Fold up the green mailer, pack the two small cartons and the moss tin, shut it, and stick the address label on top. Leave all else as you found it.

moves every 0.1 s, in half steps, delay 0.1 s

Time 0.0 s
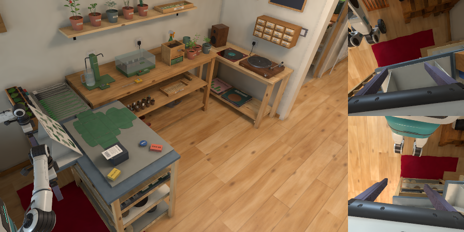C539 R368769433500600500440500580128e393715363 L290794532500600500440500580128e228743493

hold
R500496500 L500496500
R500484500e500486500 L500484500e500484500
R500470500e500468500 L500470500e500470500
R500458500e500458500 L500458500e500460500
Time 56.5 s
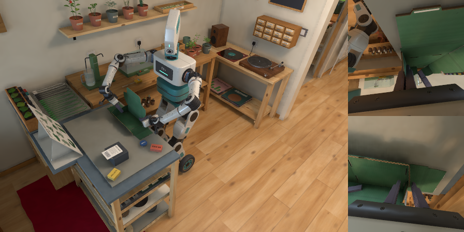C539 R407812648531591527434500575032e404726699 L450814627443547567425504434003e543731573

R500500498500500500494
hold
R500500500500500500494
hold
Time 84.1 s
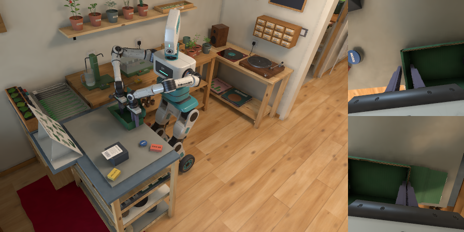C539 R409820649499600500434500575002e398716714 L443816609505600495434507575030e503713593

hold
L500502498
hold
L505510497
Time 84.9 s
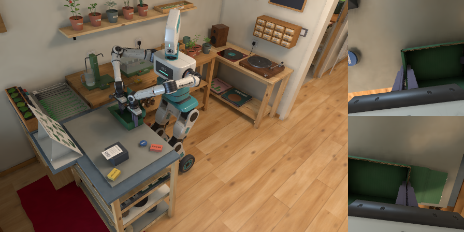C539 R409820649499600500434500575002e398717714 L443817609502600499435502576009e505714591

hold
hold
hold
L507538495490498490500
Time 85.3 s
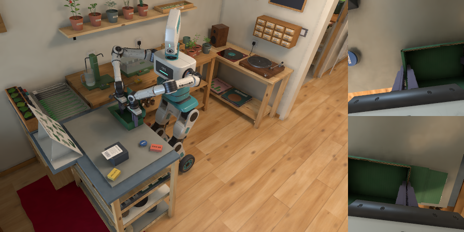C539 R409820649500600500434500575002e398717714 L442817609502600498435502576009e505714591

L507540495486498489500
L507540495487498487500
L507542495488498487500
L507544495
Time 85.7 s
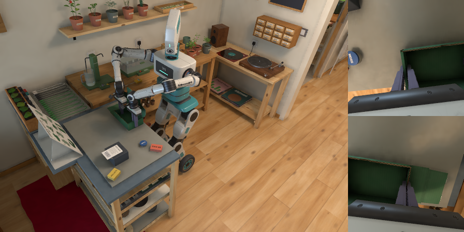C539 R409820649500600500434500575002e398717714 L443817609504600495435507575011e503714593

L507546495492498490500
L507546495
L509546496
hold
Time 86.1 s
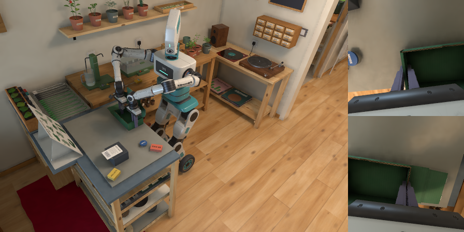C539 R409820649500600500434500575002e398717714 L442818609504600494434507575012e502715593

hold
hold
L509522498
L508510500492498490515
L508506500
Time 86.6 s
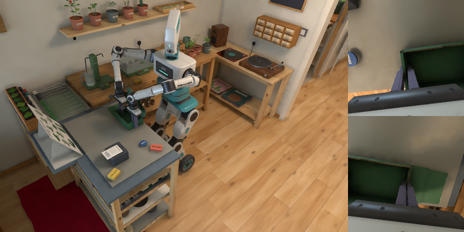C539 R409820649500600500434500575002e398716714 L442819609504600495435506575011e503715593

hold
hold
hold
L502502500497500497500
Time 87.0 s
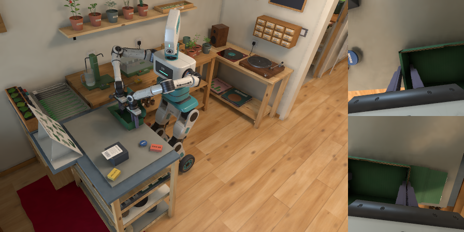C539 R409820649499600500434500575002e398716714 L443819609507599493434510575026e501715594

hold
L500500498
hold
hold
hold
